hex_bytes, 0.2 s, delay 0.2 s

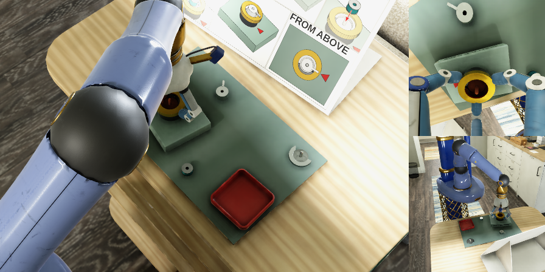R -67 883 564, 1 100 0, -23 0 -97, 52, tips 0 -35 140, 29 17 136, -30 17 136. Base. Camera 933, 0 87 49, 100 0 0

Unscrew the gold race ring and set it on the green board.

800800800802802874A198007C181984F82F82E7B281B829800800800
